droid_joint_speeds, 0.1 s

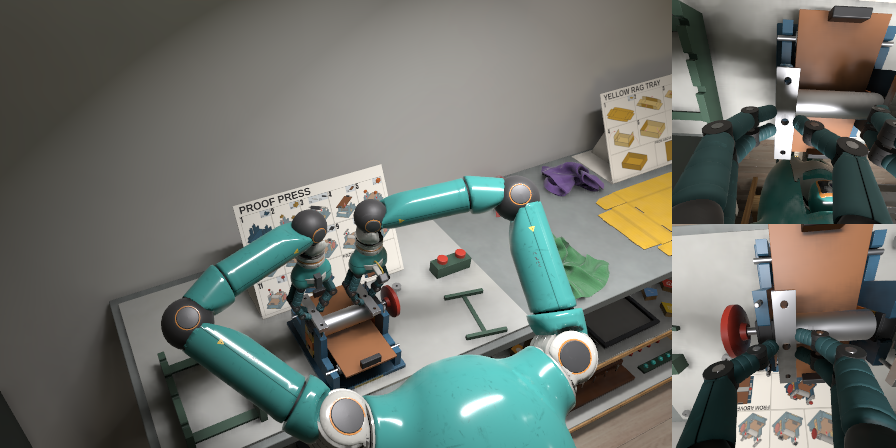R joints 158 39 -101 94 -49 78 160, 429 45 162, 2 1 -100, -12 99 0, 16, tips 0 -14 144, 12 19 147, -12 19 147. L joints 137 78 -76 116 -60 99 -12, 411 181 177, -1 0 -100, 13 -99 0, 17, tips 0 18 145, 12 -16 146, -12 -16 146. Torso joints 373. Base. Camera -496 437 1177, 74 -25 -63, -33 -94 0

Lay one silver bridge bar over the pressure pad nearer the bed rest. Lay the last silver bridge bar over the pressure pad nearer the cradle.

[0.01, 0.19, 0.02, 0.05, 0.02, 0.11, -0.14, 0.98, 0.000, -0.038, 0.019, 0.000, 0.037, 0.019, 0.000, 0.038, 0.014, 0.00, -0.01, 0.00, 0.00, 0.00, 0.00, 0.01, 0.98, 0.000, 0.000, 0.000, 0.000, 0.000, 0.000, 0.000, 0.000, 0.000, 0.000, 0.000, 0.000, 0.00]
